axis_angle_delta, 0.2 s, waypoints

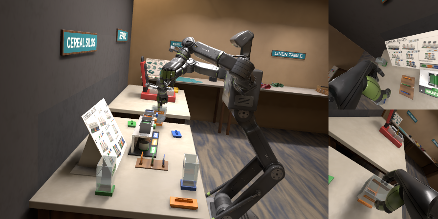R 518 -233 138, -1 -1 -100, -4 -100 1, 53, tips 15 14 124, 24 81 125, 6 82 125, -10 41 60, -21 40 55. L 455 418 401, 0 -1 -100, -69 -72 1, 24, tips 15 -19 124, 15 -74 125, 6 -43 74, -10 -40 66, -21 -39 59. Base. Camera 409 1847 605, 3 -97 -22, -99 -6 10

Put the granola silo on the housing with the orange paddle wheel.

right position: 0.9 7.2 8.6; rotation: 0.01 0.00 1.00 17.4; gripper: 3.9; thumb: 0.1 1.8 -0.3; index: -0.1 -0.9 -0.1; middle: 0.0 -1.0 -0.2; ring: 0.0 0.1 -0.3; little: 0.0 0.1 -0.2
left position: 0.0 0.0 0.0; rotation: -0.92 0.01 0.40 0.2; gripper: 2.4; thumb: 0.0 0.0 0.0; index: 0.0 0.0 0.0; middle: 0.0 0.0 -0.1; ring: 0.0 0.0 0.0; little: 0.0 0.0 -0.1
base: 0.0 -0.1 0.0
